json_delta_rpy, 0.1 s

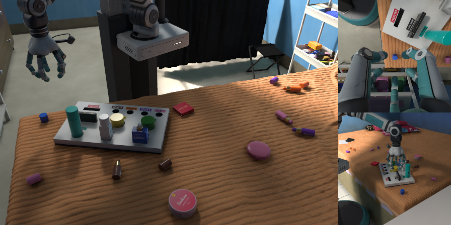R 233 -536 858, 1 0 -100, 27 -96 0, 63, tips 0 -39 146, 38 -12 147, 23 31 146, -23 32 147, -37 -12 146. Base. Camera 1283 -781 1398, -64 49 -59, 61 80 1

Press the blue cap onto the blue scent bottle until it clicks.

{"arm": {"position": {"x": -6.0, "y": -13.5, "z": -23.4}, "rotation": {"roll": 0.0, "pitch": 0.0, "yaw": -0.8}}}
